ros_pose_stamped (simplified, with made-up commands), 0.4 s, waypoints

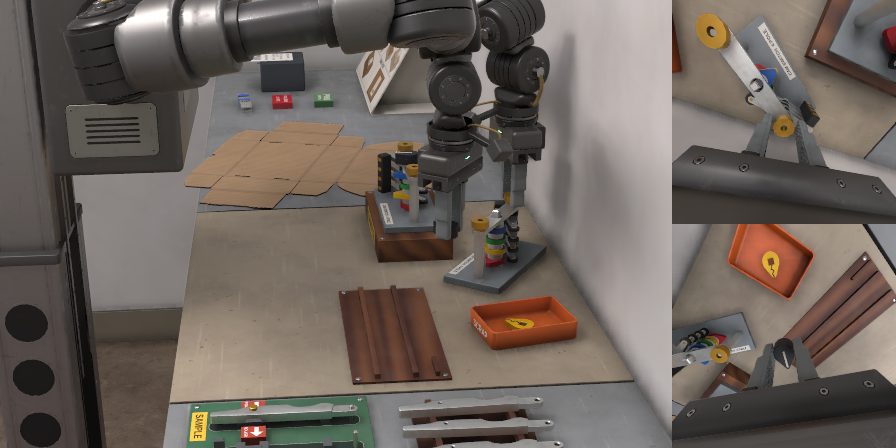R 499 -126 135, 0 0 -100, -58 -82 0, 26. L 628 58 110, 0 0 -100, -15 99 0, 33. Base. Camera 269 -1597 730, 4 93 -37, 100 -5 -2
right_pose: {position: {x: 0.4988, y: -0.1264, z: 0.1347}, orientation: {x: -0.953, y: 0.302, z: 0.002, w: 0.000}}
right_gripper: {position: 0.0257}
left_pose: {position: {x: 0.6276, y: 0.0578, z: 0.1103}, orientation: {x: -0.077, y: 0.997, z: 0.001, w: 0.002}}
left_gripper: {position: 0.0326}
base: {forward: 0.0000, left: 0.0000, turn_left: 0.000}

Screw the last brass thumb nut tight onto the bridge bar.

right_pose: {position: {x: 0.4994, y: -0.1270, z: 0.1367}, orientation: {x: -0.953, y: 0.303, z: 0.002, w: -0.001}}
right_gripper: {position: 0.0000}
left_pose: {position: {x: 0.6277, y: 0.0574, z: 0.1123}, orientation: {x: -0.198, y: 0.980, z: 0.001, w: 0.001}}
